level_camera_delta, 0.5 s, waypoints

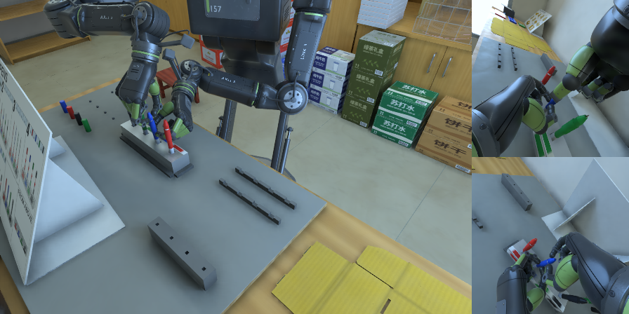R -217 420 614, 3 100 3, -42 4 -91, 8, tips 17 29 107, 18 60 108, 7 45 63, -10 43 56, -22 42 51. L -217 463 611, -70 39 -59, -64 0 77, 1, tips 18 -35 106, 19 -56 108, 7 -45 62, -11 -43 56, -22 -41 51. Base. Camera 1361, -2 66 75, 100 3 0

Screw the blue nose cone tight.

R501500499499453498500t501501500i500503499m500498510r500496508l501498508 L499500500500500500499t501488494i503512492m500500500r501501500l501500501 B500500500
